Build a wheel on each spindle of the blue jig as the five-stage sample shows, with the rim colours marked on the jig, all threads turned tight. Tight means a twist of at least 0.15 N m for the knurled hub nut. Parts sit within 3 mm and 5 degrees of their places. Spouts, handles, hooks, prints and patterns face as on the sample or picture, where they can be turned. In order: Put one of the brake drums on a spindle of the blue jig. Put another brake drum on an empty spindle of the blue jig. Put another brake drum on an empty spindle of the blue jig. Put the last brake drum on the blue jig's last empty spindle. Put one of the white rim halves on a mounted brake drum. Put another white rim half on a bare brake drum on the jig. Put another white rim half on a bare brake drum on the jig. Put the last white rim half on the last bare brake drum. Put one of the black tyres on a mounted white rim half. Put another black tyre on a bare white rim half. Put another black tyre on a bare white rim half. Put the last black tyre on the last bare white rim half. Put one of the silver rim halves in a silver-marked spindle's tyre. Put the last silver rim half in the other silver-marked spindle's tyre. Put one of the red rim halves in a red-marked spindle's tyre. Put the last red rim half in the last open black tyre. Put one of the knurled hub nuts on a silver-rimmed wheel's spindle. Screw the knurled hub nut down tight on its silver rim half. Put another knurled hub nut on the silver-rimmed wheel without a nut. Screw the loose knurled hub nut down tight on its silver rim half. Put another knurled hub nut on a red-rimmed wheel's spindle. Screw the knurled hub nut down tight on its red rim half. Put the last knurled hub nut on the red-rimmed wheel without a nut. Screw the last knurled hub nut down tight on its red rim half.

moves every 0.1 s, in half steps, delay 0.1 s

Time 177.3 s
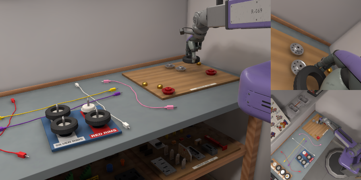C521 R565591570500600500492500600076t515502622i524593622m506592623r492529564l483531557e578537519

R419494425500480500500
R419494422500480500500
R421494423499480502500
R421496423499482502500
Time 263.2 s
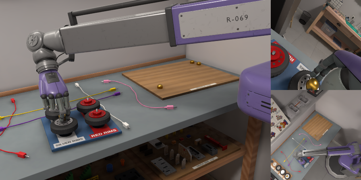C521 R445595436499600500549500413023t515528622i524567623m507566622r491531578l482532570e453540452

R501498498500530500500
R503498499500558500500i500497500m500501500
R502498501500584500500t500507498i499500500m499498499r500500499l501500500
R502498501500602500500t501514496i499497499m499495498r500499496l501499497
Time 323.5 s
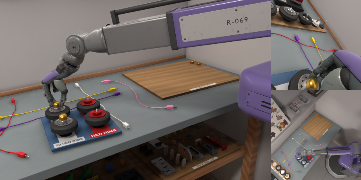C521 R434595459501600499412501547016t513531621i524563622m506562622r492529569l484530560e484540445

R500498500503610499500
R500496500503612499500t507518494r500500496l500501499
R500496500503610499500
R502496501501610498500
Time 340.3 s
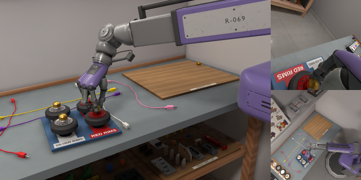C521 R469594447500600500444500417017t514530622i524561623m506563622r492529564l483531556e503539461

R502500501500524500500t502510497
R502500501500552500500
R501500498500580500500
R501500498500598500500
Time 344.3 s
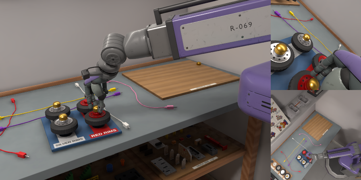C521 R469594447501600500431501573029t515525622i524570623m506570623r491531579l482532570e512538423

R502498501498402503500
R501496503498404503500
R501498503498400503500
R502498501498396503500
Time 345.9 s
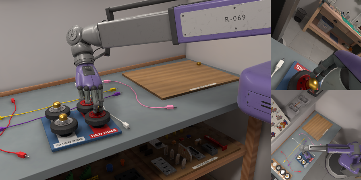C521 R469594447499600500538500407022t515529622i524565623m506566623r491531579l482532570e479539462

R501498498500524500500t501503499m500499500r500500499
R502498501500550500500t501510496i499495499m500497498r500499496l501500498
R503498499500578500500t502516494i498492498m500494497l502499496
R503498499500596500500t502517494i498491498m500494497r500499496
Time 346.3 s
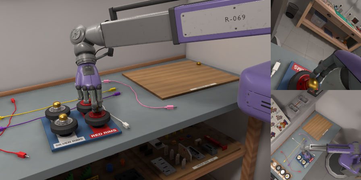C521 R469594448500600500517500401018t515531621i524563622m506564622r491531577l482532569e482539463

R501498498499604502500m500494498r500499496l502499496
R501498498499606502500t503517494i499491498r500499496l501499496
R501496498499608502500r500499496l501499496
R500498500502606501500r500499496l501500496
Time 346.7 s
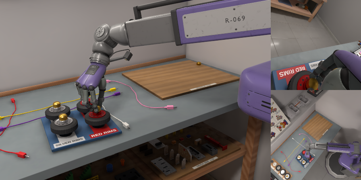C521 R469594447501600500454500411016t515531621i524562622m506562621r491530573l483530564e500539462

R500498500502606501500t503518493r500499496l501500497
R502498501502608501500r500499496l501500498
R502498501502606501500r500499496l500500498
R500498500502606501500
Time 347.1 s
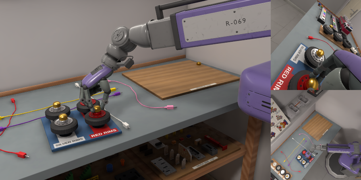C521 R469594448501600499403501477016t515531621i524562623m506562622r492529569l484530559e515538449

R500498500503602502500t503517494i498491498r500500496l500501499
R500498500503598502500
R500498500502598501500
R500498500502600501500
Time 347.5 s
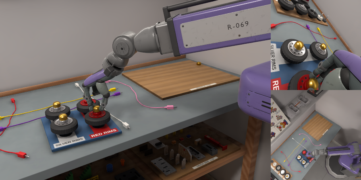C521 R469594447501600499412501547016t514531621i524562623m506562622r492528566l483531557e519538433

R501498503503604499500r500501497l501500500
R501498503503604499500
R501498503503606499500
R501498503502606497500
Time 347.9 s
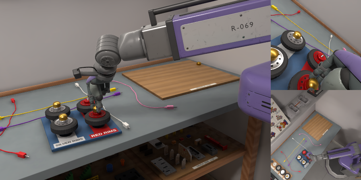C521 R469594447499600499466501594016t514531621i524562623m506563622r492529564l483531556e509538420

R501498503502606497500
R501498503501608498500
R502498501499608497500
R502498501499606497500t504515495i498492498m500496498l500500501
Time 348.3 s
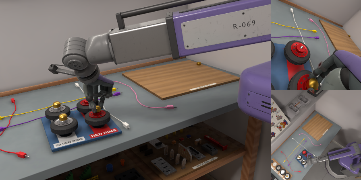C521 R469594447498600500541501591016t514531621i524562623m506562622r492529564l483531556e489539417

R502498501499590497500t502506498i499497499m500498499r500500499
R502498501499572497500t500499500i501500500m500501500r500500501l501500500
R502498501499542497500i500501500r500500501l501500500
R502496501499518497500m500501500r500500499
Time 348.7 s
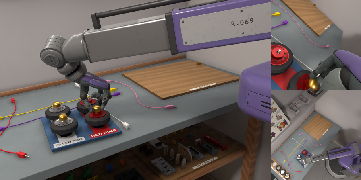C521 R469594448499600500585500553019t514529621i524563623m506564622r492529565l483531556e473539425

Rt500499500i500501500m500501500r500500499
R502498501t500498500i500502500m500502500
Rt500497500i500503500m500503500
R502498501500498500500m500502500
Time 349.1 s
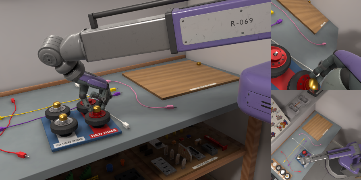C521 R469594448500600500587500550022t514527622i524565623m506565622r492529565l483531556e471540426

R502498501500482500500t501499500i500503500m500502500r499501506l500499504
R502498501499458502500i500503500m500502501r499501507l499500509
R503498499499430502500m500502501r499500504l499500507
R503498499500410500500r500501503l499502508
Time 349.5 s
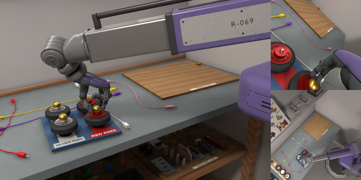C521 R469594448500600500579500562027t514526621i524568623m506568622r492530570l483530560e474539424

R503498499502398501500r500501503
R502498501501394503500m500501500r500501503l500502505
R502498501501394503500r500501503l501501504
R502498501502394501500r500501503l500501502
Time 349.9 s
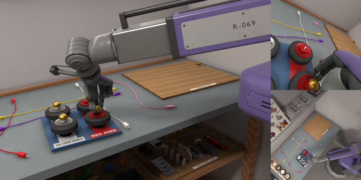C521 R469594448500600499521501598028t514526621i524569623m506569623r492531575l482532568e491539417

R503498499502394501500l500501502
R503498499499394502500
R503498499498396503500
R502498501498398503500l501500501
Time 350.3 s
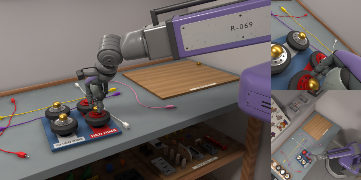C521 R469594447501600500440501580028t514526621i524569623m506570623r492532578l481533570e510538421

R502498501501400503500
R502496501501402503500
R502496501498402503500
R501498503496398502500
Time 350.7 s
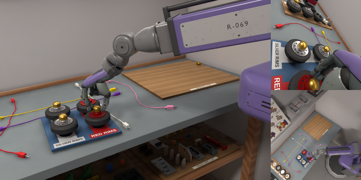C521 R469594447501600501402501522028t514526622i524569623m506570623r492532578l482532571e519538434

R501498503496394502500
R502496501499394502500
R502496501499394502500
R502498501497392501500
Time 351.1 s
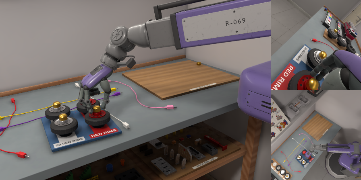C521 R469594447500600502414501449028t514526622i524569623m506570623r492532578l482532571e514539451

R502498501496392500500
R502496501497394498500
R502496501498394499500
R502498501498394499500
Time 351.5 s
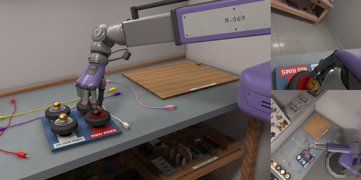C521 R469594447499600501473501404028t514526622i524569623m506570623r492532578l482532571e498539463

R502498501499404497500t501503500i500497500m500497500
R502496501499422497500t501504500i500496500m500496500
R503496499498448499500i500496500m500496500
Rt500503500i500496500m500496500
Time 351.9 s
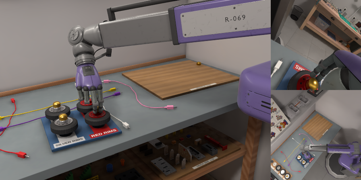C521 R469594447499600500534500406023t515529622i524566623m506567623r492532578l482532571e480540462

R503498499501506498500t500501500i499500500m500499500
R500498500501534498500t500507498i499498499m500498499r500499498l501500498
R500498500500562500500t501514495i499494498m500495497r500499496l501499496
R503498499500586500500t502518494i499491498m500492497
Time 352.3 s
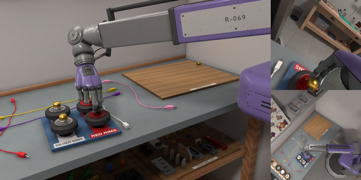C521 R469594447500600500525500403019t515530621i523564623m506564622r492531577l482532569e480540462

R503498499500600500500t502516494r500499496l502499496
R503496499499606502500t502517494i499491498r500499496l502500496
R503496499499606502500r500499496l501500496
R501498498501606503500r500499496l501499496
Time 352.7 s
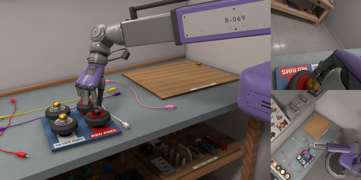C521 R469594448501600500455500411017t515531621i524563623m506563622r492530573l483531564e497539463

R501498498502606501500r500499496l500499496
R501498498502608501500r500499496l500500496
R501498498502606501500r500499496
R503498499502606501500r500500496l500501498
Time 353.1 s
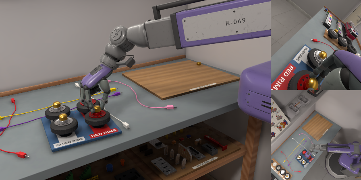C521 R469594448501600499406501466016t515531621i524563622m506562622r492529568l483531559e514539452

R500498500502604501500
R500498500502600501500t503518494r500500497
R500498500503598502500
R500498500504598500500
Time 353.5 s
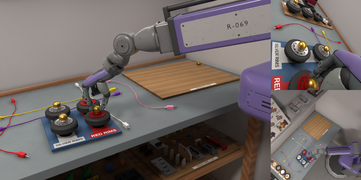C521 R469594447501600498407501538016t515531621i524562622m506563622r492529565l483531557e519538435

R500498500503600499500
R499498502503602499500
R499498502503606499500
R499498502503606499500
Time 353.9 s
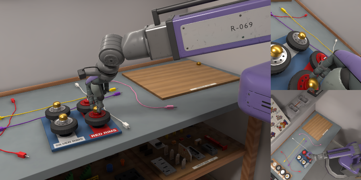C521 R469594447500600499456501590016t515531622i524563622m506563622r492529564l483531557e511538422

R501498503501606498500
R501498503501606498500
R501498503502608497500
R501498503500606496500
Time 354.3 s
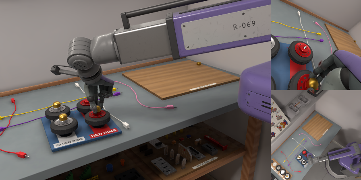C521 R469594447498600500530501595016t515531622i524563622m506563622r492529564l483531557e492539417

R501498503499600497500t503512496i499495499m500496499
R501496503499584497500t501503500i500499500m500499500r500500499
R502496501499560497500t500499500i500501500m500501500r500500501
R502498501499532497500r499500500
